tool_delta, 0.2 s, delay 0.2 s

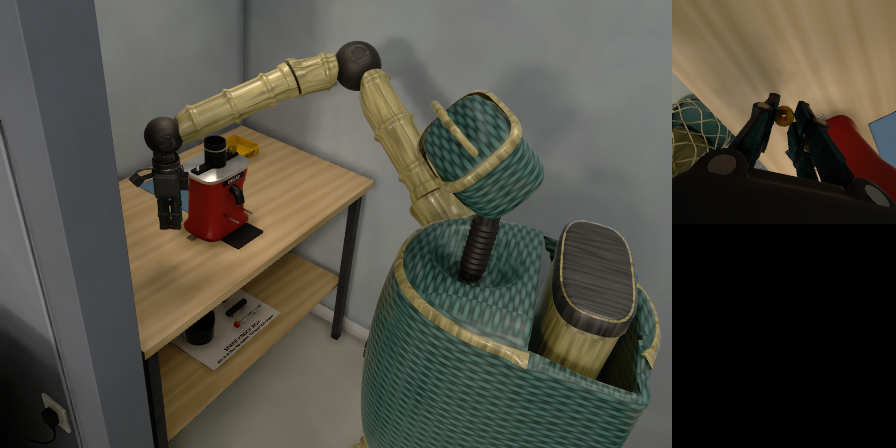R -328 851 1180, 1 100 0, -12 0 99, 22. Base. Camera 991, 6 57 82, 99 -10 0

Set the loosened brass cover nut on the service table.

R503493581500500592492 B500500500
